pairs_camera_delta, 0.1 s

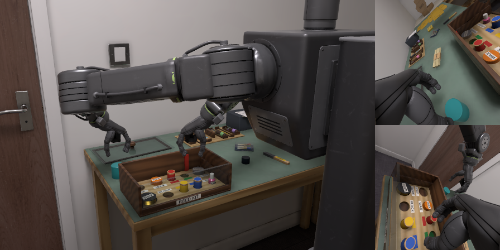R 15 81 965, 3 94 33, -96 -7 27, 35, tips 13 16 104, 20 63 105, 6 63 105, -8 34 55, -18 33 50. L -232 86 1076, -3 96 27, -72 17 -67, 53, tips 13 -6 104, 20 -72 105, 6 -72 105, -8 -33 56, -18 -33 49. Base. Camera 500, 0 -95 -31

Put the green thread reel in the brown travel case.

R: position x=+42 y=-13 z=+41 rotation rx=+1.7 ry=+12.1 rz=+1.0 thumb thumb_x=+0 thumb_y=+0 thumb_z=+0 middle middle_x=+0 middle_y=+0 middle_z=+0 ring ring_x=+0 ring_y=+0 ring_z=+0 little little_x=+0 little_y=+1 little_z=-1 | L: position x=+0 y=+0 z=+0 grip=-1 thumb thumb_x=+0 thumb_y=+0 thumb_z=+0 index index_x=+0 index_y=+0 index_z=+0 middle middle_x=+0 middle_y=-1 middle_z=+0 ring ring_x=+0 ring_y=+0 ring_z=+0 little little_x=+0 little_y=+0 little_z=-1 | base forward=+0 left=+0 turn_left=+0.0
